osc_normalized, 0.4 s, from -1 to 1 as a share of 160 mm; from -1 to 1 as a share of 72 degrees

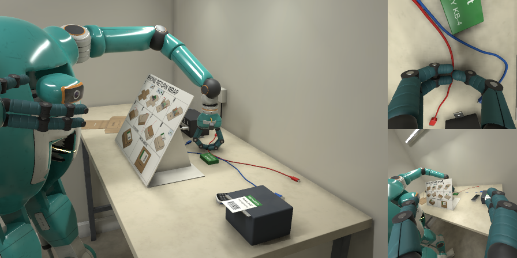R 364 -309 361, 26 96 -9, 92 -28 -27, 126, tips 0 -75 146, 12 74 147, -12 74 147. L 450 415 1, -1 -1 -100, -95 -30 2, 0, tips 0 8 130, 12 -7 130, -12 -7 130. Base. Camera 753 -762 497, -28 90 -32, 95 30 1

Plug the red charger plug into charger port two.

[0.000, 0.000, 0.000, 0.000, 0.000, 0.000, -1.00, 0.000, 0.000, 0.000, 0.000, 0.000, 0.000, 0.000, 0.000, 0.000, 0.159, 0.014, 0.150, 0.004, 0.002, 0.170, 1.00, 0.000, -0.002, -0.004, 0.000, 0.025, 0.001, 0.000, 0.025, 0.002, 0.000, 0.000, 0.000]
